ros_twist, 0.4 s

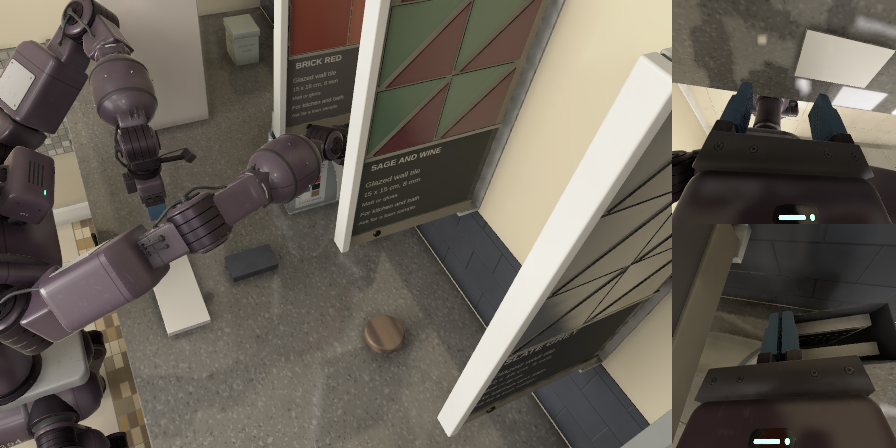R 1012 -62 1152, 81 27 -53, 32 -95 1, 2. L 503 -13 1099, 1 0 -100, 0 -100 0, 70. Camera 429 -949 2077, 34 56 -76, 90 -42 9

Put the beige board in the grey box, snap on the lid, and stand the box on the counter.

right_twist: {linear: {x: -0.139, y: -0.101, z: 0.002}, angular: {x: 0.01, y: -0.01, z: -0.22}}
right_gripper: {position: 0.000}
left_twist: {linear: {x: 0.000, y: 0.000, z: 0.000}, angular: {x: 0.00, y: 0.00, z: 0.00}}
left_gripper: {position: 0.070}
